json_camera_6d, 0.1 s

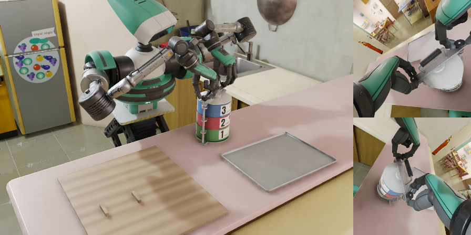R 100 -82 1254, -1 89 45, 96 -12 26, 18, tips 15 31 124, 24 64 125, 7 65 125, -10 42 57, -22 41 52. L 187 -141 1376, 2 89 45, -79 -27 55, 17, tips 17 -29 124, 24 -60 125, 6 -63 124, -10 -40 62, -21 -39 56. Base. Camera 701, -1 -89 -45
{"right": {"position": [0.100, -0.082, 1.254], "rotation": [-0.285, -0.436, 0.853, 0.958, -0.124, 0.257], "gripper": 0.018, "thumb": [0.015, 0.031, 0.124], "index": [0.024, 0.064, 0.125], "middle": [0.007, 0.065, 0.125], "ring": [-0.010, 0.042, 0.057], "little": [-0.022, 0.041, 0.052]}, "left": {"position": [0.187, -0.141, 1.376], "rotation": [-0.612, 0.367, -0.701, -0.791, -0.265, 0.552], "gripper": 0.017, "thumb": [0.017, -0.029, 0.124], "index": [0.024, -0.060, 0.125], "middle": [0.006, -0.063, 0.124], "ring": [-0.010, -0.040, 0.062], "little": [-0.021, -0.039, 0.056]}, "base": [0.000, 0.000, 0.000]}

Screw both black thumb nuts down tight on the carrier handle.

{"right": {"position": [0.100, -0.082, 1.254], "rotation": [-0.285, -0.437, 0.853, 0.958, -0.124, 0.257], "gripper": 0.004, "thumb": [0.016, 0.036, 0.123], "index": [0.023, 0.061, 0.125], "middle": [0.007, 0.061, 0.124], "ring": [-0.011, 0.043, 0.057], "little": [-0.022, 0.042, 0.051]}, "left": {"position": [0.187, -0.141, 1.375], "rotation": [-0.648, 0.353, -0.675, -0.762, -0.282, 0.584], "gripper": 0.001, "thumb": [0.017, -0.052, 0.116], "index": [0.022, -0.049, 0.121], "middle": [0.005, -0.053, 0.121], "ring": [-0.010, -0.040, 0.060], "little": [-0.020, -0.039, 0.055]}, "base": [0.000, 0.000, 0.000]}
